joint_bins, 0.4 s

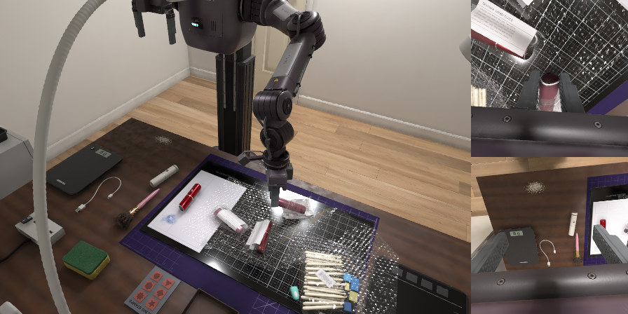R joints 161 -5 -136 92 -26 69 -161, 443 40 417, 0 0 -100, 0 100 0, 110. L joints 94 51 -121 54 -65 12 -143, 569 518 78, 7 10 -99, -86 -50 -11, 25. Torso joints 698. Camera 1142 709 716, -68 -38 -63, -50 87 1

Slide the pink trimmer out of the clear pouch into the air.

128 128 128 128 128 128 128 255 133 157 144 139 138 147 128 0 128
